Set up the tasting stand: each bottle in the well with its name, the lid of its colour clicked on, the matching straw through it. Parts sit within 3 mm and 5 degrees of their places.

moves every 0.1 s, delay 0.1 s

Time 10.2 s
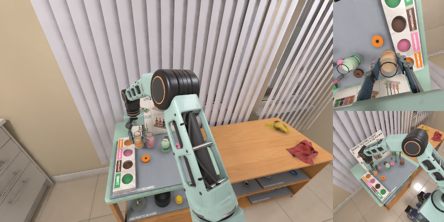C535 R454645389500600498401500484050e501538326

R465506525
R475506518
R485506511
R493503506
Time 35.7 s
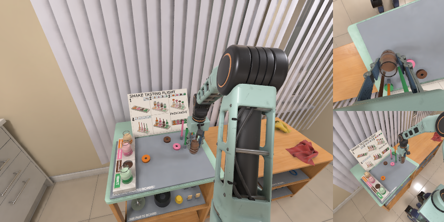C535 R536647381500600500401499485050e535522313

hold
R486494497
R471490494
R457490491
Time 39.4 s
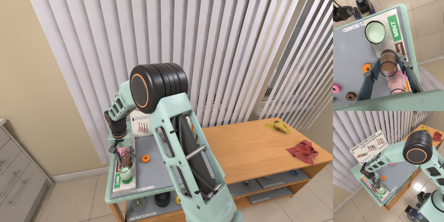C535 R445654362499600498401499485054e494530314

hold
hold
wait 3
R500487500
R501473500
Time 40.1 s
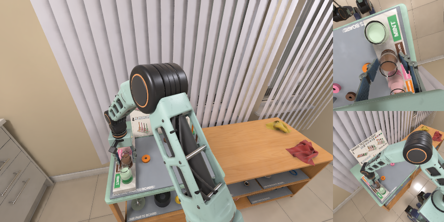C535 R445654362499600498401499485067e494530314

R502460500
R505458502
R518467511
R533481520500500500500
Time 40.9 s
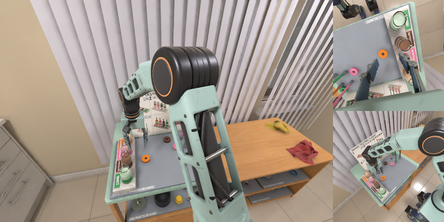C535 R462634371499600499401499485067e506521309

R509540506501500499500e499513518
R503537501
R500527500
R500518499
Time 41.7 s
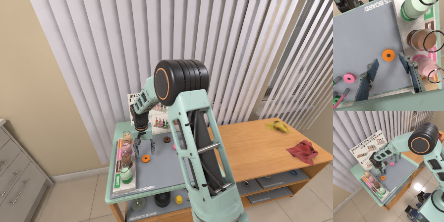C535 R468655374500600499401500485067e505529318

R500515501
R500529501500500500490
R500529500
R500518500
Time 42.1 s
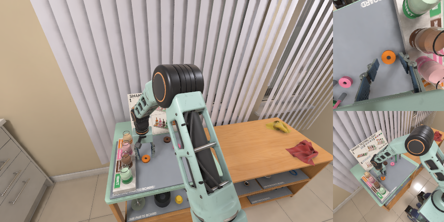C535 R468663374500600499401500485061e503532321

R500508499
hold
R500500500
R500499501500500500479
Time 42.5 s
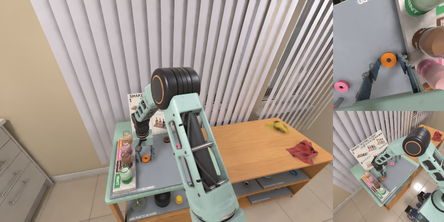C535 R468666374500600499401500485057e502534323

hold
R500500500
hold
hold
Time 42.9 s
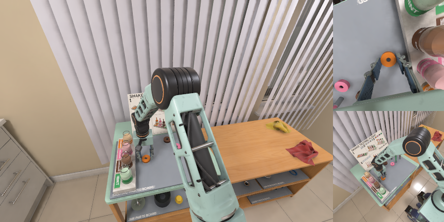C535 R468666375500600499401499485048e502534323

hold
R500499499
R500492499
R500483500
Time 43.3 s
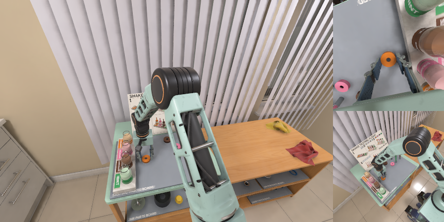C535 R468665374500600499401500485047e503533322

R500476500
R500473501
R500483500
R500495500
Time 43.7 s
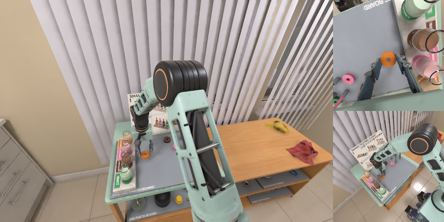C535 R468655375499600500401499485047e504530319

hold
hold
R499486504
R497473510
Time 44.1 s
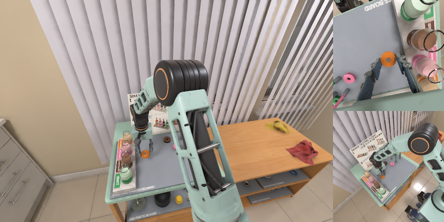C535 R468655374500600499401500485047e504529318

R493465520
R489466530
R481470536
R474474537
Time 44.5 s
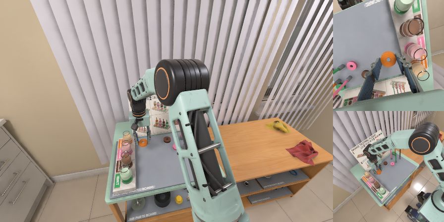C535 R464640385500600499401499485047e505529318

R466480532
R459485528
R457492520
R459498513
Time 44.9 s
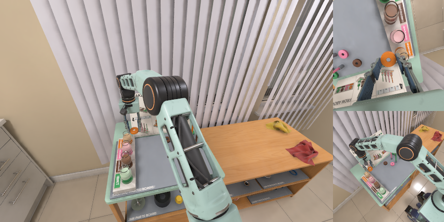C535 R448631398500600499401500485047e496541326

R470503507
R482507503
R492506501
hold
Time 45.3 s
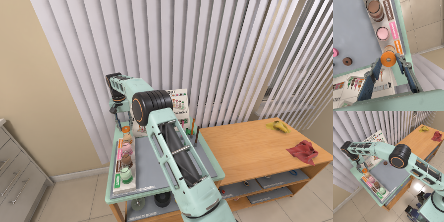C535 R437633401500600499401500485047e488552330

hold
hold
R500507500
R500514500
R500514500
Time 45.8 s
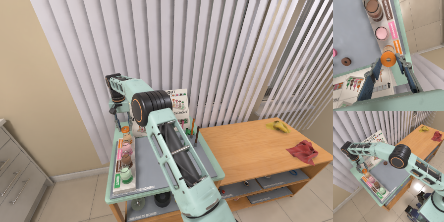C535 R437634401500600499401499485047e487553330

R500510500
R500507500
R500508500
R500508500
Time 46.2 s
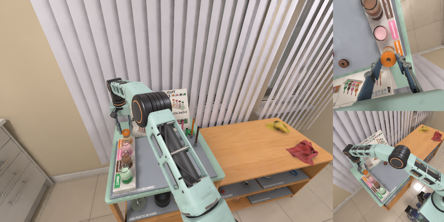C535 R437639401500600499401499485047e487554331

R500508500
R500508500
R500510500500500500500
hold
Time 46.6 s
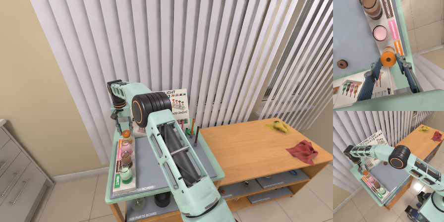C535 R437641401499600500401499485047e487554332

hold
R500501501
R500495501500500500500
R500493500
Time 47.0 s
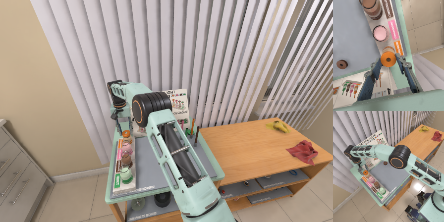C535 R437640401499600499401499485047e487554331

hold
hold
hold
hold
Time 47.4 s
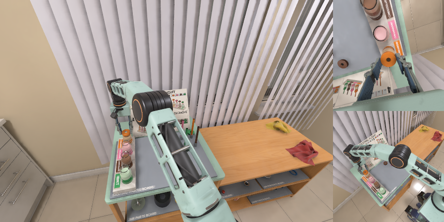C535 R437639401499600500401499485047e488553331

R500502500
R500506500500500500514
R500505500
hold
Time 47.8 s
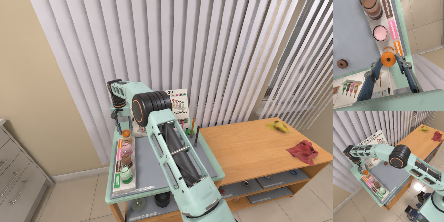C535 R437641401499600500401499485051e487554331

hold
hold
hold
R503489501
R509479502500500500506
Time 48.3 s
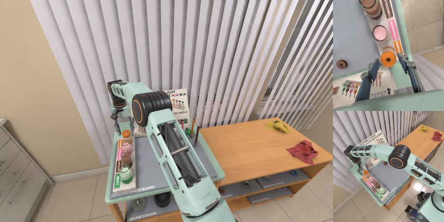C535 R437640401499600499401499485061e488553331

R526482505
R542494507
R551502510
R550505509
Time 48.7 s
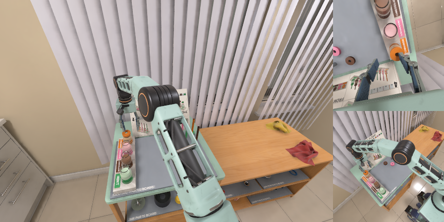C535 R448634403499600500401499485067e494547330

R549508509
R548510509
R548512509
R548514508
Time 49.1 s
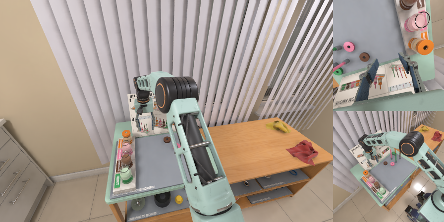C535 R469638407499600500401499485067e505542331

R546517508
R544521508e523505508
R539525507
R530526505
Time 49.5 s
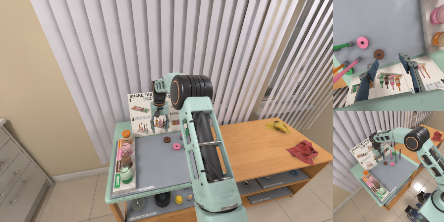C535 R489645411499600500401499485067e515542333

R517521503
R507515502
R502508501
hold
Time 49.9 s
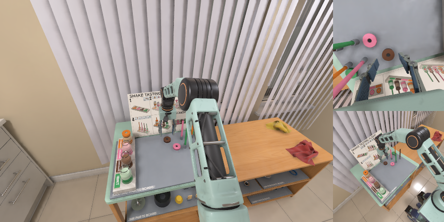C535 R498655412499600500401499485067e519546336

hold
hold
R500500500
R500508500
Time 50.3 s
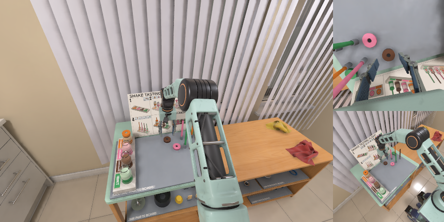C535 R498655412499600500401499485067e519546336

R500523500
R500529500500500500490
R500524499
R500513500
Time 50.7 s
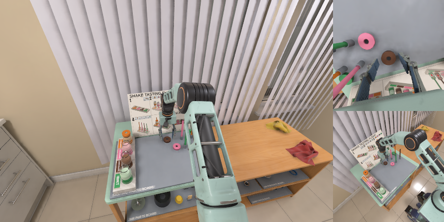C535 R498664412499600500401499485062e519550338

R500506500
hold
hold
R500499500500500500479
hold
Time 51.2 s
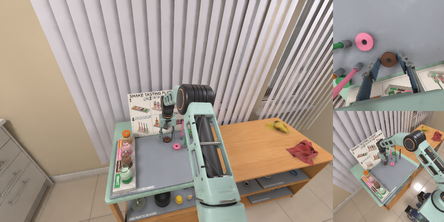C535 R498666412499600500401499485057e518552339

hold
hold
hold
hold
hold
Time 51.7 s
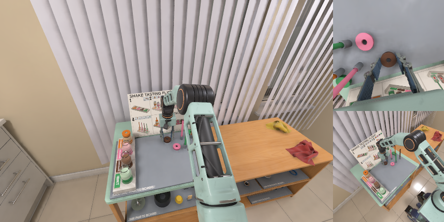C535 R498666412499600500401499485048e518552339

hold
R500496500
R500488500
R500479500
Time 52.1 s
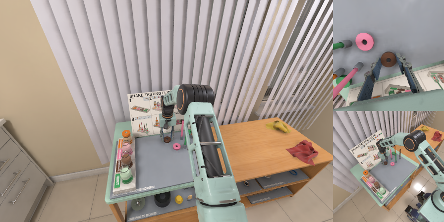C535 R498665412499600500401499485047e518550339

R500473499
R500477500
R500489500
hold
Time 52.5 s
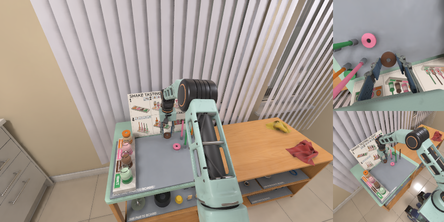C535 R498655412499600500401499485047e519546336

hold
hold
R496486496
R490473490
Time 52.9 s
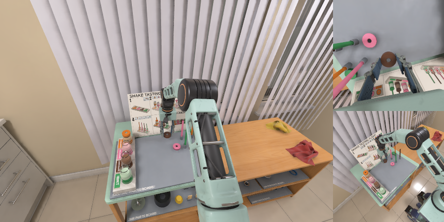C535 R498655412499600500401499485047e519546336

R479467480
R470470472
R464474467
R463479465
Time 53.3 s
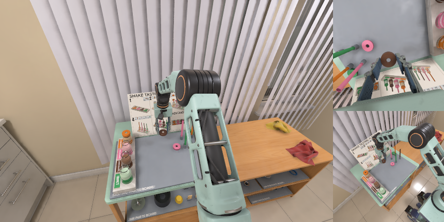C535 R490643404499600501401499485047e516536328

R462483464
R461485463
R461487463
R460490462
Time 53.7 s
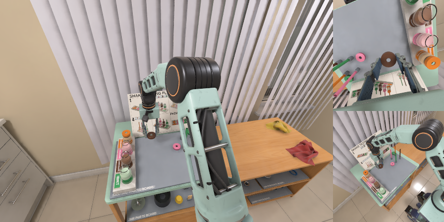C535 R474635389499600501401499485047e510527318

R460493462
R461494463
R463497466
R467500469
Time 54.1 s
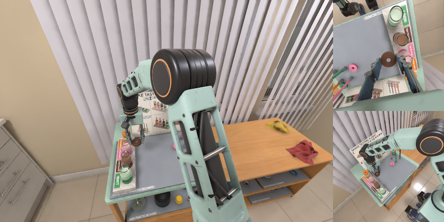C535 R456631372499600500401499485047e504522309

R476504478
R486505487
R494504494
hold
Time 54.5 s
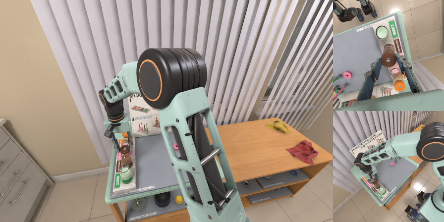C535 R446632362500600500401500485047e499521306

hold
hold
R500508501
R500515500
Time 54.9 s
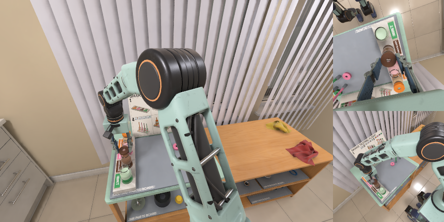C535 R445633362499600500401499485047e499522306

R500515500
R500510500
R500507500
R500507500
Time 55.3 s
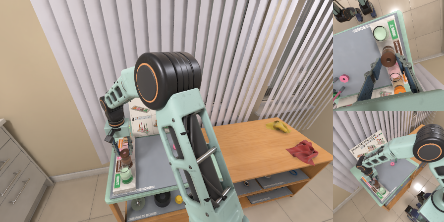C535 R445638362499600500401499485047e498523308

R500508500
R500509501
R500507501
R500509500
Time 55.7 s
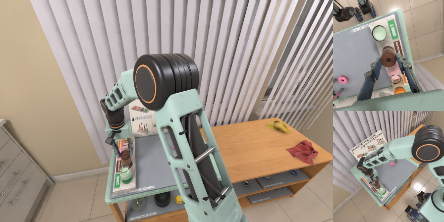C535 R445641362499600500401499485047e497524309

R500509501
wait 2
R500501500
R500495500
R500493500
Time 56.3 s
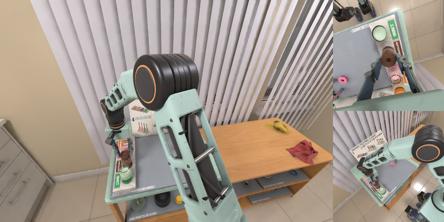C535 R445641362499600500401499485047e497524309

hold
hold
hold
hold
